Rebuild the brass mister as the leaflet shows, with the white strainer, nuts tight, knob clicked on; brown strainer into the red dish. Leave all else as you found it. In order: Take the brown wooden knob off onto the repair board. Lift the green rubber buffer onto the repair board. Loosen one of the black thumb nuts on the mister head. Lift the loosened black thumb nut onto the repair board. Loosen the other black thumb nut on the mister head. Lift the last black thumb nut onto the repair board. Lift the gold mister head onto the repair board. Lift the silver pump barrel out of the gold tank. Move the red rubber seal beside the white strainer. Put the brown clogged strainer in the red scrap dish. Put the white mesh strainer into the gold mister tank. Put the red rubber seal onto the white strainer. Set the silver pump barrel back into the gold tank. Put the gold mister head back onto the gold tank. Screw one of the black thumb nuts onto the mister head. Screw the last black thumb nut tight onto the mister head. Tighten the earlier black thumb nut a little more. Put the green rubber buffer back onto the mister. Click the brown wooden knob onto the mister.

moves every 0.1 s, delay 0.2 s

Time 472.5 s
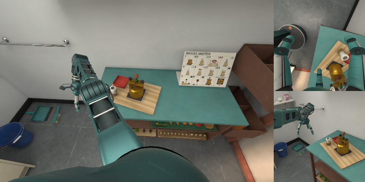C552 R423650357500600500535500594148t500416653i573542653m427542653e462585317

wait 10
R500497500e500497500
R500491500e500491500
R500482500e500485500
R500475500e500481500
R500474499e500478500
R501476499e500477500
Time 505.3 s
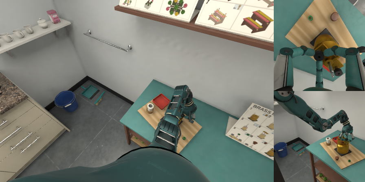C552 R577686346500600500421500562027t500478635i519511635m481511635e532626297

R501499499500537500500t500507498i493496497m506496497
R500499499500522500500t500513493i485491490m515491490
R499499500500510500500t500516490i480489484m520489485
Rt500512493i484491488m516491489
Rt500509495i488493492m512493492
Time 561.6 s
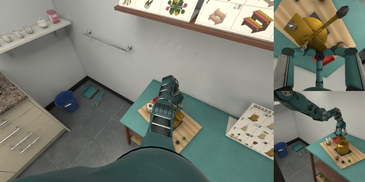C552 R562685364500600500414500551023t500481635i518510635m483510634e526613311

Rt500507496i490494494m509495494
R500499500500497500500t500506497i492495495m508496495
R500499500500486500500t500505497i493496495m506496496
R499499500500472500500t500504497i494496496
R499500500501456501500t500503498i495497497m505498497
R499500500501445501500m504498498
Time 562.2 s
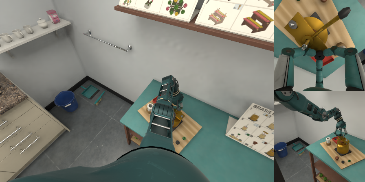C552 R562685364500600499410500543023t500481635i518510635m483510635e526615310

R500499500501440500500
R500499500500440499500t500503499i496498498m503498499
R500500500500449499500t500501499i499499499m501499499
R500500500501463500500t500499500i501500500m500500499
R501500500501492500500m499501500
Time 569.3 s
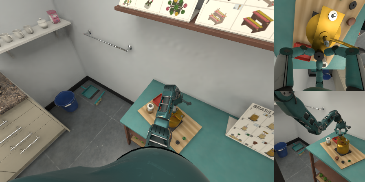C552 R562685364499600500407499463030t500476636i520512636m480511636e523630295

R501498501499545499500t500506497i494497497m506497497
Rt500512493i486492491m514492491
R500499500500493500500t500500501i500500501m500500501
R499499500500467501500t500504498i494497497m505497498
R499499499500450501500t500510494i487493491m512493492
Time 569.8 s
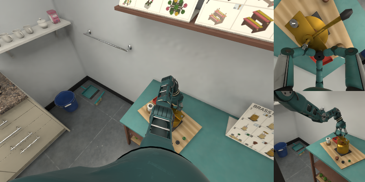C552 R562685364500600500410500544023t500480635i517510634m483510634e525615310

R499500499500442500500t500513492i485491489m514492490
R500500499501439500500t500510493i488493491m512493491
R500500500501444500500t500505497i494496496m506496496
R500500500501454499500t500499500i499500500m500500501
Rt500499500i501500500m499500500
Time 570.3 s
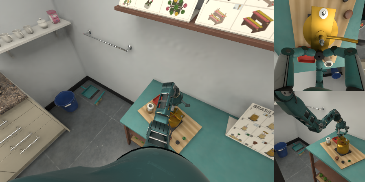C552 R561685364499600499407499462023t500480635i517510635m484509635e523630296

R501500500501506500500t500498500i501501500m498501500
R500500500500533501500t500498500i501501500
R500500501500550500500
R500500501500558499500m499500500
R500500501500561499500i501501500m498501500
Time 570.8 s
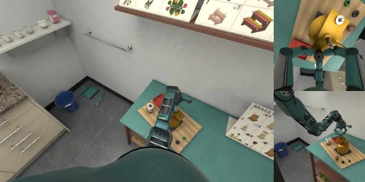C552 R562685364499600499416499445027t500477636i519511635m482511635e523632293

R500499500500556499500t500501501i500500501m499500501
R501499500499546499500t500506498i494497497m506497498
R501499500499523500500t500502500i499500501m500500501
R500499500500493500500t500503498i496498498m503498498
R499499500500467501500t500508496i490494494m510494494
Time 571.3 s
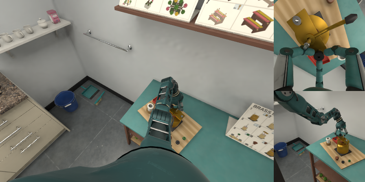C552 R562685364500600500408500539026t500478636i518510635m482511635e525617309

R499499500500450501500t500509495i487493491m512493492
R500499500500441500500i490494493m510495494
R500499500501439500500m509495494
R500499500501444500500t500504498i495497497m505497497
R500499500501455499500t500499500i499500500m501500500
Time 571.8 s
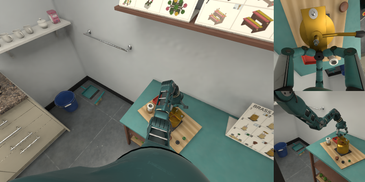C552 R562685364499600499402499483022t500480635i517510635m484509634e523627299

Ri501500500m499500500
R500500500500507500500t500498500i501501500m499501500
R500500500500533501500i501501499m498501499
R500500500500550500500
R500500500499558500500t500499500
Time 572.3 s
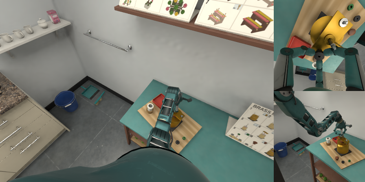C552 R562685364500600500425500433026t500478636i518511636m482510635e523633292

R500500500499561500500
R501500500499556499500t500504501i497498502m502499502
R501499500499546499500
R500499499499531499500t500500501i500500501m500500502
Rt500507495i490494492m509495494
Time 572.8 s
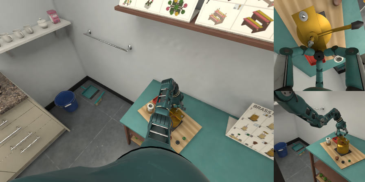C552 R562685364499600501403499524027t500477636i519511636m481511635e524620306

R499500499499503500500t500514489i481489483m517490485
R500499500t500512492i485491488m515491488
R500498500500500500500t500508495i490494493m510494493
R500498500501496500500t500506497i491495495m509495495
R500498500501487500500i492495494m508495495
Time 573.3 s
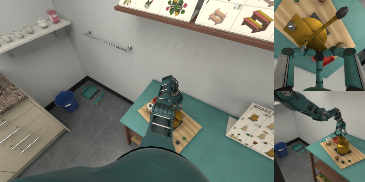C552 R562686363500600499413500550021t500481635i516509634m484510634e526613311

R500498501500474500500i492496494m507496495
R500499501500461500500t500505497i493496495m507496496
R499499500500453500500m506497496
R499499500500449500500
R500499500500455500500t500506496i492495494m507496495
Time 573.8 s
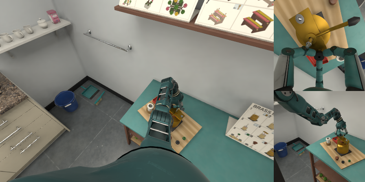C552 R562685364500600500402500518022t500480636i517510635m483510635e524622305

R500499500501467500500t500507496i491495494m509495495
R500498500501480500500t500507495i490494493m509495494
R500498500t500508495m510494494
R500498500t500506496i492495495m508496495
Rt500505497i493496496m506497496
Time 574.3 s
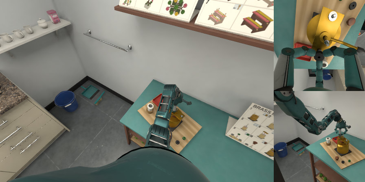C552 R562684364500600500413500451022t500480635i516509634m483510635e523631294

hold
hold
Rm507496496
hold
hold
hold
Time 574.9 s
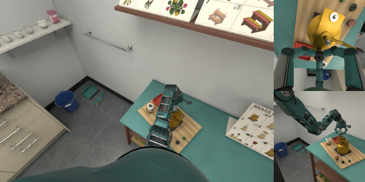C552 R562684364500600500413500450022t500480635i516509635m483510635e523631294

R498492499
R493484497500503500500
R477483490499509500500
R462490484499515500500t500506496i492496495m508496495
R456504482500517500500t500507496i490495494m509495495
R457520482500517500500t500508495i489494493m511494493
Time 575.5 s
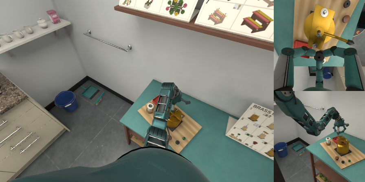C552 R555679361500600500409500458022t500480635i516509635m483510635e520632292

R462537484499515500500t500509495i488494492
R468549487499513500500i488494492
R475557490499510501500t500508495i489494493
R481560492500508501500t500507496i490495494m509495495
R486561494500506500500t500508495i489495493m510494494
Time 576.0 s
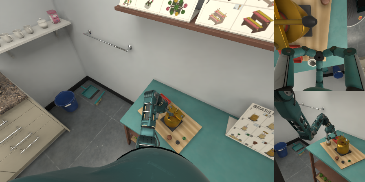C552 R536695353501600500401501484021t500481635i516509634m483510635e510638285

R490558496500504500500i489495493
R493545498500503500500i490495493
R496531498t500506496i492496495m508496495
R498518499t500502499i497499499m503498499
R500509499501500500500t500499500i500500501m499500500
